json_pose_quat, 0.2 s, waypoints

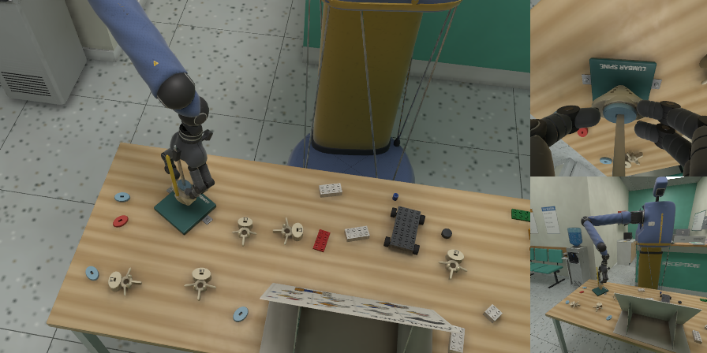R 528 -543 107, 20 -19 -96, 63 77 -2, 43, tips 0 -34 159, 15 32 160, -15 32 161. Base. Camera 1376 -249 1415, -56 -5 -83, -6 100 -1
{"arm": {"position": [0.528, -0.543, 0.107], "rotation": [0.127, 0.332, 0.933, -0.055], "gripper": 0.043, "thumb": [0.000, -0.034, 0.159], "index": [0.015, 0.032, 0.160], "middle": [-0.015, 0.032, 0.161]}, "base": [0.000, 0.000, 0.000]}

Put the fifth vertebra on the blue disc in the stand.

{"arm": {"position": [0.529, -0.543, 0.107], "gripper": 0.049, "thumb": [0.000, -0.037, 0.159], "index": [0.015, 0.034, 0.161], "middle": [-0.015, 0.035, 0.161]}}
